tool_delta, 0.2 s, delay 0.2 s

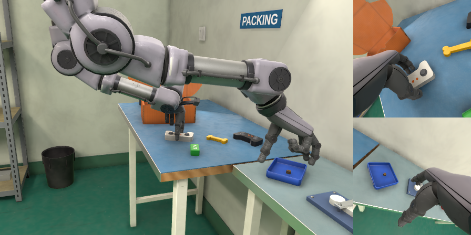R 272 273 618, 0 100 0, 100 0 8, 96, tips 15 -12 123, 26 105 124, 5 106 125, -11 40 66, -27 37 60. L 19 354 998, 0 100 0, -11 0 -99, 58, tips 15 -10 125, 24 -84 126, 5 -80 125, -11 -40 66, -27 -37 59. Base. Camera 377, 1 28 96, 100 -4 0

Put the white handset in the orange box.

R500500500t500500500r500501499l500500500 L501500506500500500487t500494500i500508500m500508500r500500501l500500500 B500500500
